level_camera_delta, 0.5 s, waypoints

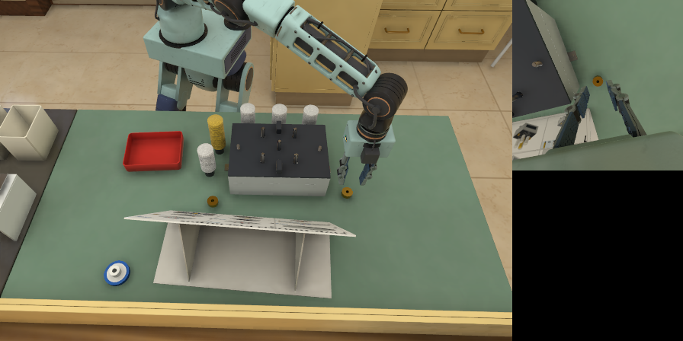R 243 768 494, 0 100 -1, 100 0 -3, 42. Camera 858, 0 83 56, 100 0 0

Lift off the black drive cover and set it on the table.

R452418539500500500490
